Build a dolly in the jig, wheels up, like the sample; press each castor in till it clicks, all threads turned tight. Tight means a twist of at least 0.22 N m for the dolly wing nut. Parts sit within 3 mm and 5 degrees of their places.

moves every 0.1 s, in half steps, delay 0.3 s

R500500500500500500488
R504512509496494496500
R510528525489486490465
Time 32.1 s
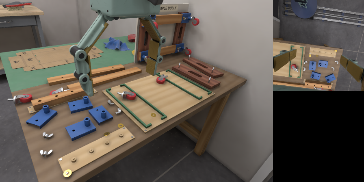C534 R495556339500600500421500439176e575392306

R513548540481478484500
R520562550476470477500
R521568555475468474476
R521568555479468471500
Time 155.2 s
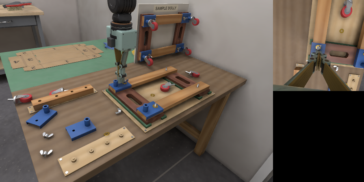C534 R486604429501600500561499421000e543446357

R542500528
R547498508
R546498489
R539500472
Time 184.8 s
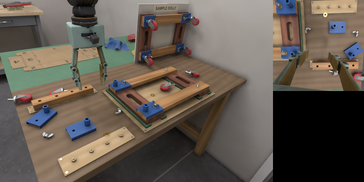C534 R450598408502600499413501450096e521454342

R414512524504490506500
R422510521502492505503
R437510518503494504500
R453510514503496504500
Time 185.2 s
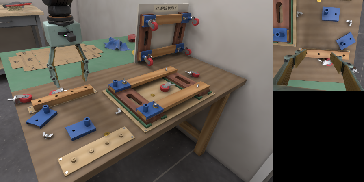C534 R428599413502600499417501444110e511477344

R473506509
R491504504
hold
hold
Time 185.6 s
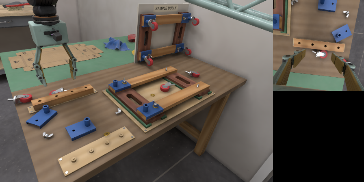C534 R417601416502600499420501440113e506494344

hold
hold
R496524503502504501500
R493550505500508500500
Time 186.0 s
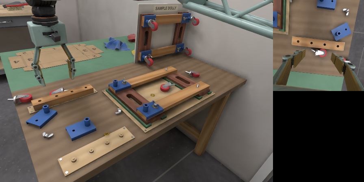C534 R416601417501600500420500440113e506494344

R493572505500508500500
R496574504500506500500
R496554503501504503500
R496540503
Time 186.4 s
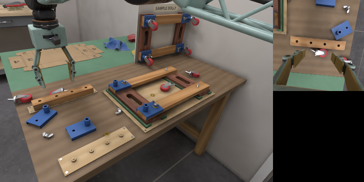C534 R415608417501600500418500443113e505503345

R500516500
hold
hold
R500498500500500500468
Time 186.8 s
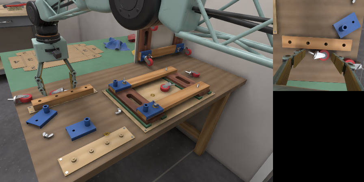C534 R414619418500600500416500445113e505509346

hold
hold
hold
hold
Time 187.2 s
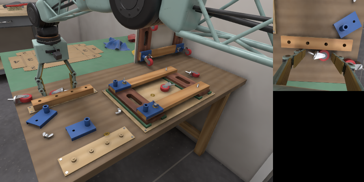C534 R414619418500600500416500445113e505509346

hold
hold
hold
R500480500
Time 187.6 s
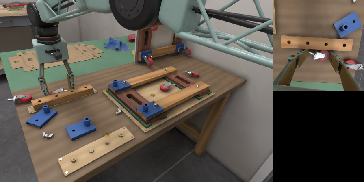C534 R414619418500600500416500445092e505509346

R502456501
R513428505500498500500
R528422507500494500500
R546444505498490499500
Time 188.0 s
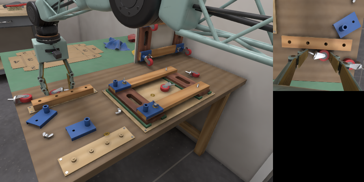C534 R414615418500600500416500445091e505505345

R557476502498486499500
R561498490498482499500
R559496476500480500500
R562496466501480498500
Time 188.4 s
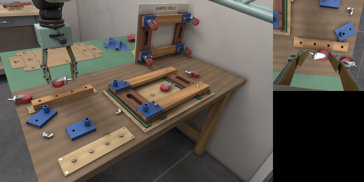C534 R423604419499600500421499439091e510484346

R565498459499480497500
R567500451497478496500
R569508447497476496500
R565532450497476496500
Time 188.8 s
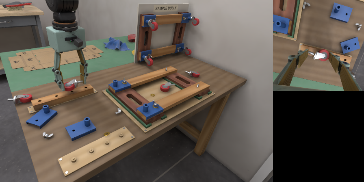C534 R437604412498600501431499428091e517462343

R555550458497480496500
R532554476497488496500
R513542491
R503528499
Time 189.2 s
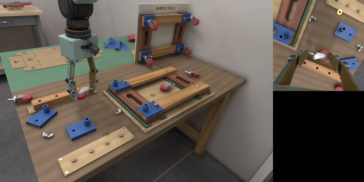C534 R451610401498600501445500417091e522451340

R500518500498500499500
R498512499
R498510499
R500506500
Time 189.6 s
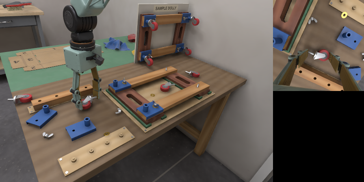C534 R453617400500600500446499416091e521455341

hold
hold
R500500500500500500515
hold
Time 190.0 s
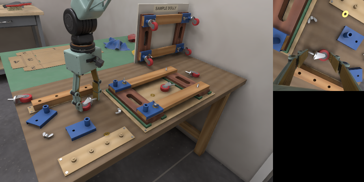C534 R453619400499600500446499416091e520456342

hold
hold
hold
hold
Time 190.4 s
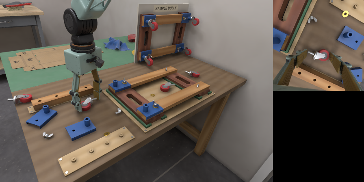C534 R453619400499600500446499416107e520456342

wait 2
R500478500
R500454500500502500500
R497434496500510500500
R495436493500522500495
R488454487498542499500
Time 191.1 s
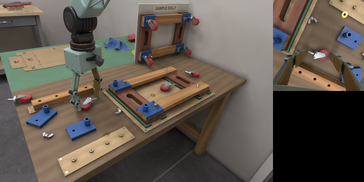C534 R453614400499600500446499416107e521453341

R486478484499558497490
R482498482499564497500
R481502479498566499496
R480502481500566500500
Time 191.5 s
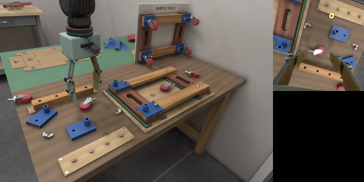C534 R450604398499600500423499436097e522446337

R480504481500566500496
R483502480502566501500
R484502483504564500497
R486504484511554501500
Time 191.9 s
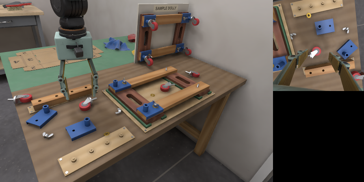C534 R446604393500600500402500481089e519447334

R487504487520546501497
R490502488526542497500
R490502488528536494500
R489504490530532490500
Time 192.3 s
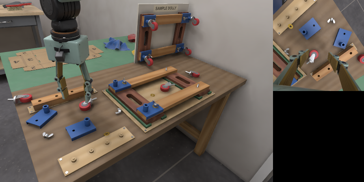C534 R444605390501600506402499520083e517447331

R491504491531532487497
R491504491534532486495
R491506491538532479500
R489506490543536472497
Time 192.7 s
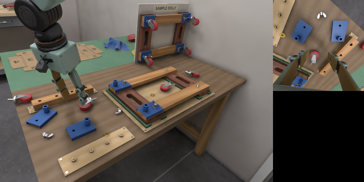C534 R441606388511596527413497549080e508447319

R488506492542534470500
R493504492539528468500
R495504493533522470500
R495506493526516475500
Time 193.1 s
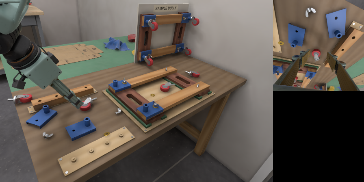C534 R439606386535582544428494569075e494464309

R498504495518510482500
R502502501510504489500
R502502501
hold
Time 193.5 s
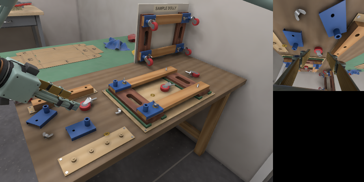C534 R438607384554567551437493577075e484486304

hold
R513516513501502498500
R527532527501504498500
R536544536501504498500
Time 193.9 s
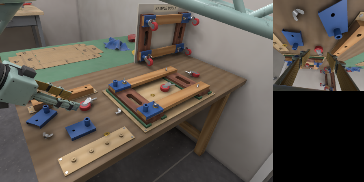C534 R438607384556565552437493577075e484489303

R538542535
R530536529500502500500
R520522519
R509508509
